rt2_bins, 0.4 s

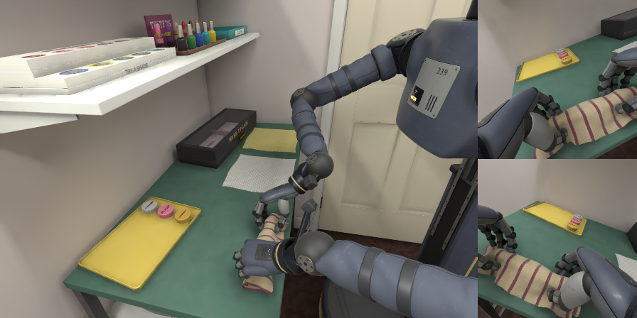R 497 93 490, 15 34 -93, 97 -23 7, 25, tips 15 27 124, 21 68 126, 4 68 125, -12 69 121, -28 64 109. L 527 210 492, 0 -37 -93, -97 23 -10, 27, tips 15 -28 123, 22 -65 125, 4 -76 124, -12 -67 121, -28 -68 110. Base. Camera 524 623 1021, 8 -86 -50, -100 -6 -6

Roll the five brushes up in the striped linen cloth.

0 133 127 138 122 102 128 227 128 124 129 128 130 129 128 129 128 128 128 128 128 128 128 133 127 139 120 101 128 199 128 127 128 128 128 128 128 128 128 128 129 128 128 128 128 128 128 128
